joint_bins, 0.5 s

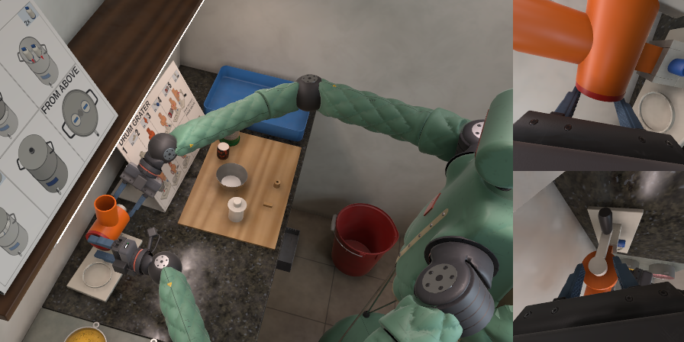R joints 78 16 -86 73 -84 38 -56, 951 203 144, 24 73 -64, -91 -6 -41, 52. L joints 44 51 -56 103 -16 -47 -9, 940 348 140, 99 6 -14, -14 -1 -99, 60. Torso joints 640. Camera 356 923 1389, 19 -63 -76, -91 -40 10

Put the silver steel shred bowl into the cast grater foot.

144 155 111 176 90 127 161 120 134 153 120 166 166 108 97 88 128
